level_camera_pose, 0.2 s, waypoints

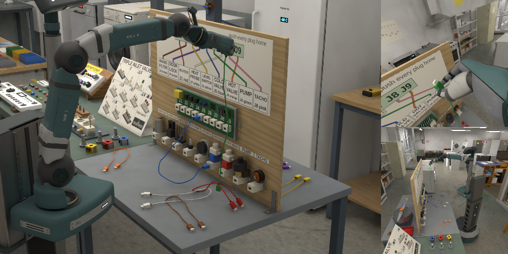R 121 410 1941, 25 56 79, 93 9 -35, 5, tips 16 33 125, 17 60 126, 6 45 63. Base. Camera 995, 0 33 94, 100 1 0
R530602735525556579593509465005t500500500i500500500m500500500 B500500500

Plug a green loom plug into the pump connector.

R528608733525556579593509464000t503519494i502481493
